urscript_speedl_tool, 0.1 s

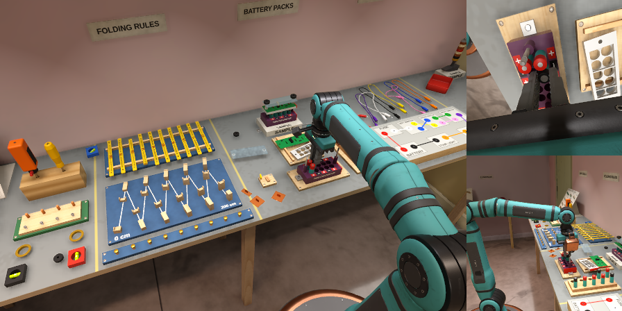R 276 729 784, 0 100 1, -33 -1 94, 16. Camera 809, -1 67 74, 100 2 0

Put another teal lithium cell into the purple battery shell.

speedl(in_tool([0.000, 0.000, 0.000, 0.00, 0.00, 0.00]), a=5)
rq_move(184)
